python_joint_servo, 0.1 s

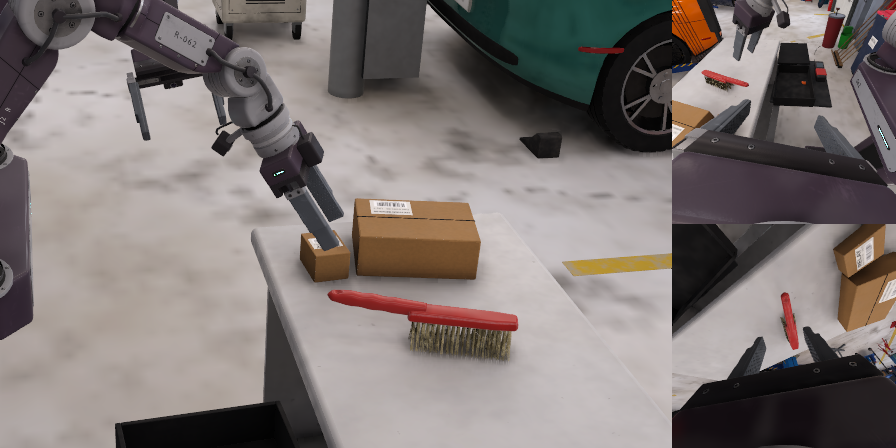R joints -9 23 99 -23 29 48, 566 -155 197, 52 -11 -85, 33 94 8, 65. L joints 28 24 109 53 83 30, 397 135 239, 9 -85 -52, -98 2 -19, 110. Torso joints 758. Camera 190 -1471 927, 25 85 -47, 97 -25 6
right.servo_j([-0.164, 0.402, 1.733, -0.408, 0.510, 0.832])
right.gripper.move(0.065)
left.servo_j([0.493, 0.421, 1.895, 0.917, 1.454, 0.528])
left.gripper.move(0.110)
torso.move(0.758)

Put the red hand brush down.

finish()
